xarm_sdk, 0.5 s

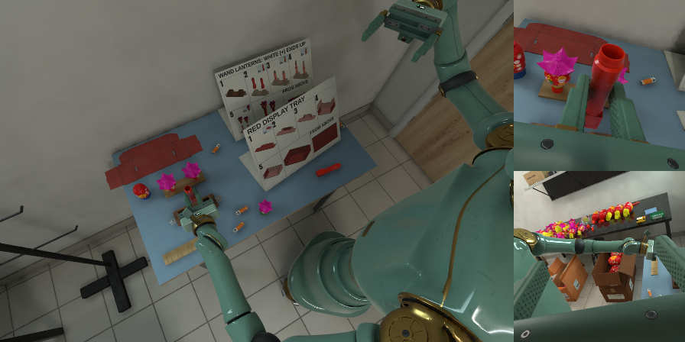R 395 -224 595, 4 100 -8, 99 -5 -15, 110. L 642 261 178, 87 -36 -35, -38 -93 1, 21. Base. Camera 313 350 997, 24 -33 -91, -76 -65 3
right.set_servo_cartesian([395.3, -224.5, 594.6, -118.5, -80.0, 26.1])
right.set_gripper_position(850)
left.set_servo_cartesian([641.9, 260.5, 178.0, 177.9, -69.6, -20.2])
left.set_gripper_position(164)
base.move(0.0, 0.0, 0.0)

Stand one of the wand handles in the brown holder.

right.set_servo_cartesian([395.3, -225.1, 594.5, -118.4, -80.1, 26.0])
left.set_servo_cartesian([641.8, 259.8, 178.3, 178.6, -69.9, -20.9])
left.set_gripper_position(0)
base.move(30.5, 44.0, 1.3)
